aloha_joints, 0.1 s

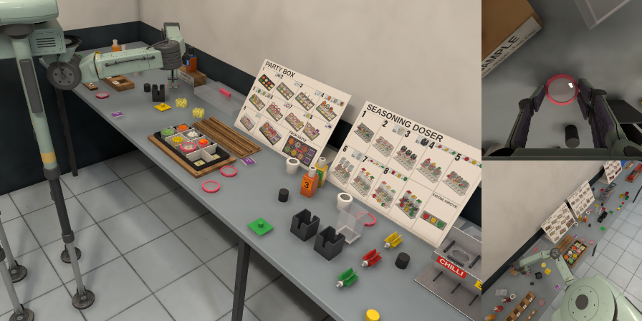R joints 19 98 -93 92 -83 87 96, 718 249 39, 0 0 -100, -39 -92 0, 57. Torso joints 615. Base. Camera 63 -1466 819, 44 71 -55, 87 -49 7
[0.334, 1.703, -1.618, 1.605, -1.444, 1.518, 1.667, 0.48, 0.615, 0.000, 0.000, 0.000]

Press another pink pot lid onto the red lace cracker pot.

[0.350, 1.759, -1.563, 1.601, -1.384, 1.571, 1.654, 0.34, 0.615, 0.000, 0.000, 0.000]
